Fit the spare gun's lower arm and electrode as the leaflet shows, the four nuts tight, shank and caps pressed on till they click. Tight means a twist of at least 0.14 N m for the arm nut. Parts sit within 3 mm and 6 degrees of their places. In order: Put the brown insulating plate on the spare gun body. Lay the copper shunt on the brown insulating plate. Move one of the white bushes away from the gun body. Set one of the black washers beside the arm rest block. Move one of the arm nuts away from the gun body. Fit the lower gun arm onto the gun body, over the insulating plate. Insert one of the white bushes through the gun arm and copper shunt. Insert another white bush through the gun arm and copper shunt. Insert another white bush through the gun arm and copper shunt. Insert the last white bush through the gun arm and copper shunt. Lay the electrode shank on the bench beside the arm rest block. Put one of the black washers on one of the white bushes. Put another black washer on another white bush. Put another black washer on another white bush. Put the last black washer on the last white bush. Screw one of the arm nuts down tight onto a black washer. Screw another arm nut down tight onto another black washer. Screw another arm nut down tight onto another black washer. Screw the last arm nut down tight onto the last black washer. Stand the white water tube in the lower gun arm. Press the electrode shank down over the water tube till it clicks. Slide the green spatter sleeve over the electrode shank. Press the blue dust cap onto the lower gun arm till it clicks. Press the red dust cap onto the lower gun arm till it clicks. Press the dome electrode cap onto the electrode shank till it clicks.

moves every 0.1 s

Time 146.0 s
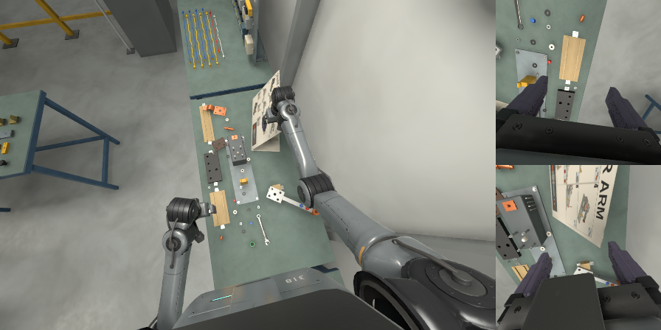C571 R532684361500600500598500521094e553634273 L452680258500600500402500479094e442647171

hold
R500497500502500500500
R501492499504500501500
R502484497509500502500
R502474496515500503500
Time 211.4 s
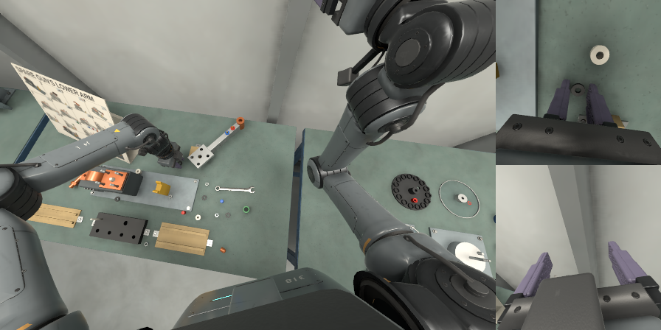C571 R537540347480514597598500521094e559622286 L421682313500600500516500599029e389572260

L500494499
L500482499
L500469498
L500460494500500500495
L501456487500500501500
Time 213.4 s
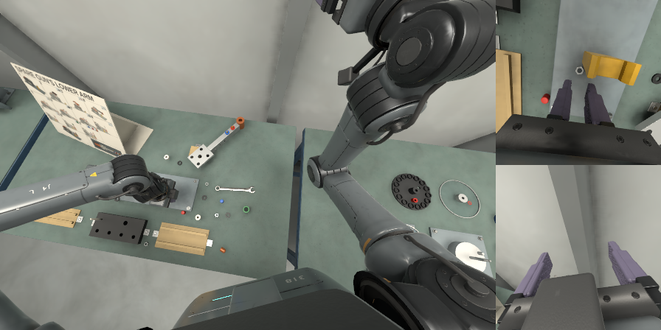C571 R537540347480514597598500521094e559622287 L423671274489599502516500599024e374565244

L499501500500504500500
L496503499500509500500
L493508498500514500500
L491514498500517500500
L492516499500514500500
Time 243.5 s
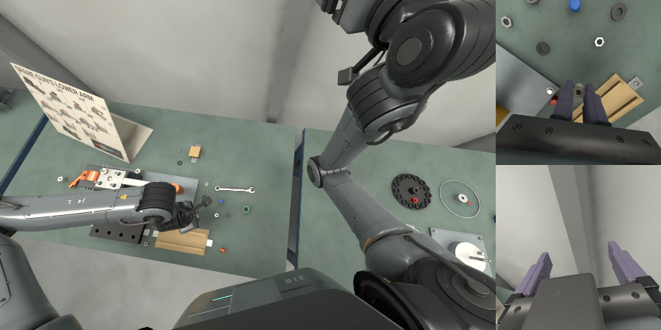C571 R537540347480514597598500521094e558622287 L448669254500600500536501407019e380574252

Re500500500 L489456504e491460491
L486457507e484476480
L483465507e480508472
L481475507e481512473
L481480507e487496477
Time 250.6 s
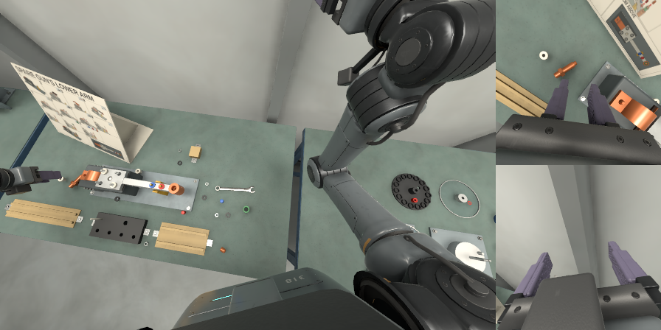C571 R537540347480514597598500521094e559622287 L319649290488594531593500537033e360563205

L452525506508465505500
L457529505506468505500
L464535504505474504500e505511528
L475536503503481504500
L487528501502490503500
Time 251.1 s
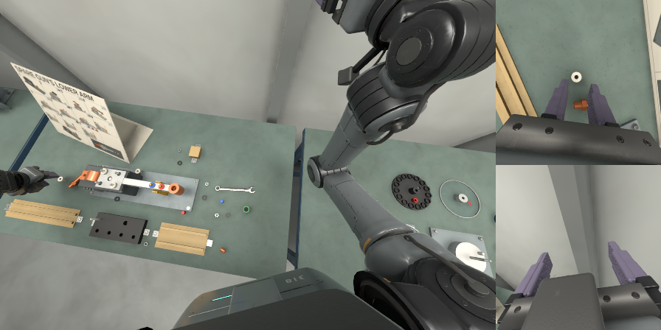C571 R537539347480514597598500521094e559621287 L299666292467590528564500576033e362569217

L496519500501496502500
L499509500500499501500
hold
hold
L501501500
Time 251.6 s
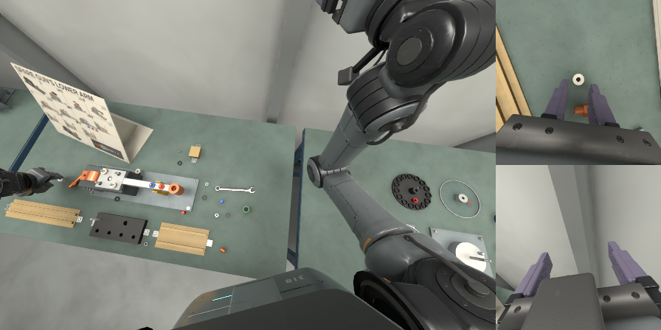C571 R537540347480514597598500521094e558621287 L299669292466590528563500578033e363572220

hold
hold
hold
L500501500
hold
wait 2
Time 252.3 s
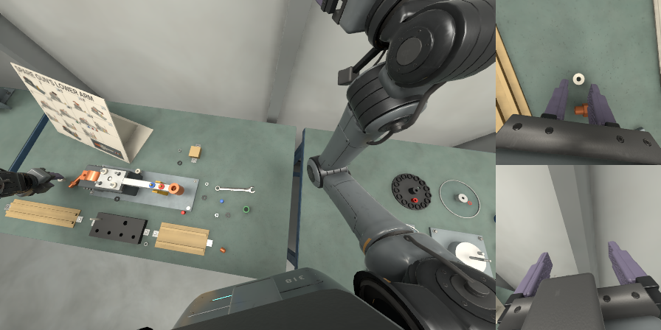C571 R537540347480514597598500521094e558621287 L299669292466590527563500578033e363572220

L496502503
L491505506
L489511509
L490515509
L494514506
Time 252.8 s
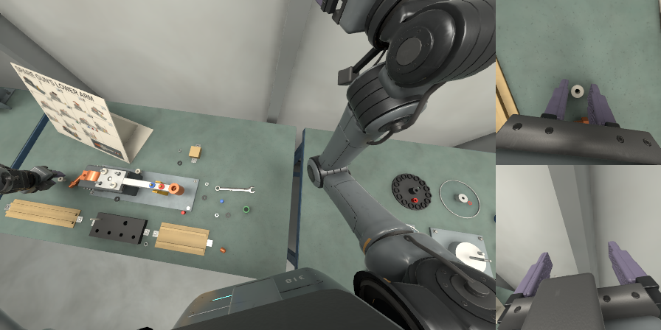C571 R537540347480514597598500521094e559621287 L294675295466590527563500577033e366577228

L497509503
L498504501
hold
hold
L500500500500500500467
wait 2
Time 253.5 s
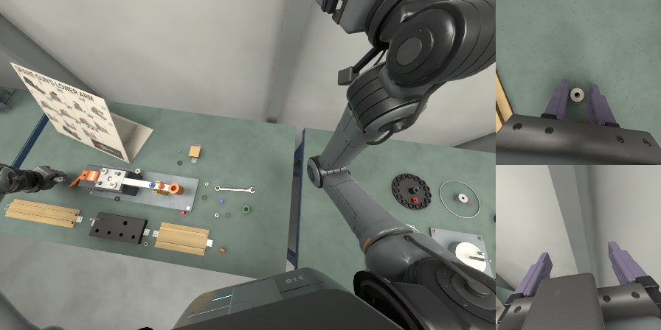C571 R537540347480514597598500521094e558621287 L294676296466590528563500577033e368580231

hold
hold
hold
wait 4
L499499500
hold
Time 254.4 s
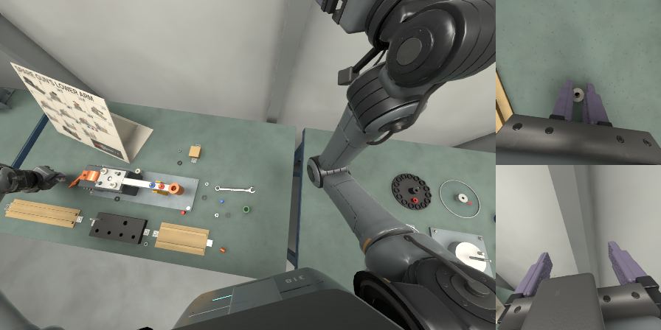C571 R537540347480514597598500521094e558621287 L294676296466590528563500577020e368580231

hold
hold
L501494500
L504487499
L513478498
L524471496
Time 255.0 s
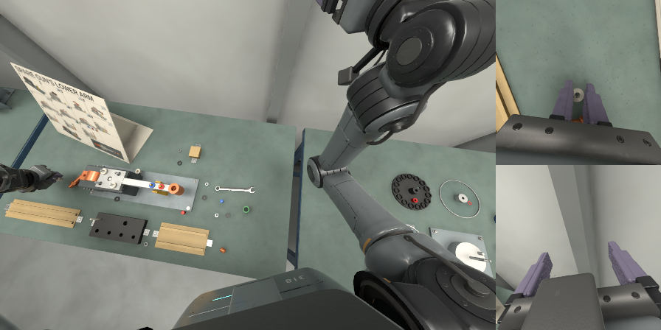C571 R537539347480514597598500521094e558622287 L296671295465590528563500578020e365575226

L532467495
L536467494
L538469494
L539470494
L540471494
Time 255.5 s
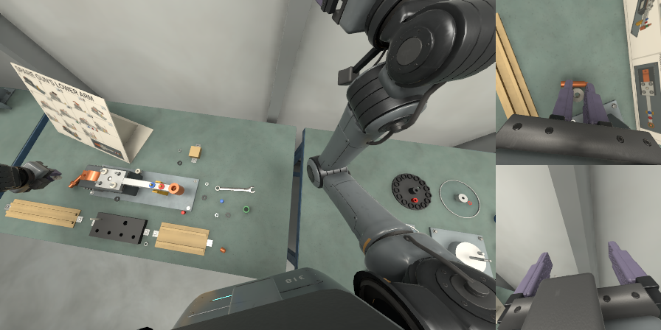C571 R537540347480514597598500521094e558622287 L316653292465590528563500577020e360565206

L541471494
L541472494
L542474494
L543476494
L544477494499499499500
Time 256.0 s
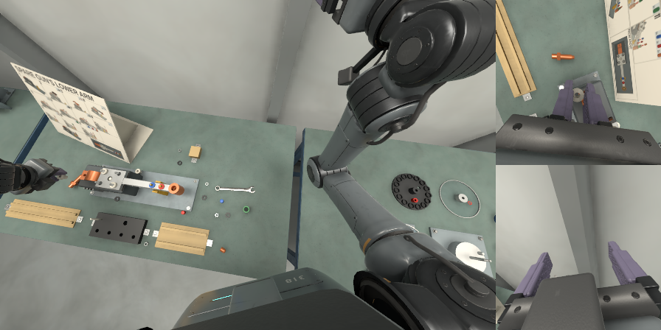C571 R537540347480514597598500521094e558621287 L338638289465589528563500577020e360564197

L545481493
L545487493e501493505
L540501494e500495506
L531514496e500499507
L518518497e500502506
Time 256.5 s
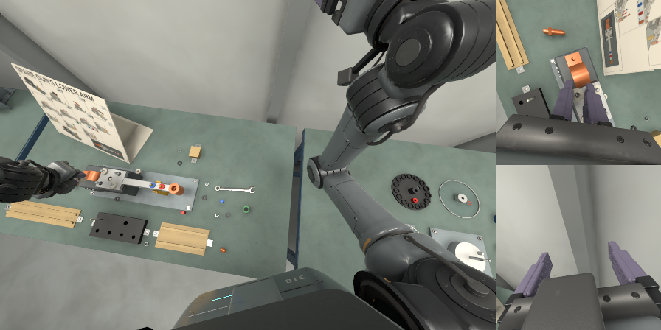C571 R537540347480514597598500521094e559622286 L360635285466590527563500578020e360562199

L506514499e500502503
L501507500
L500502500
hold
hold
L500501500
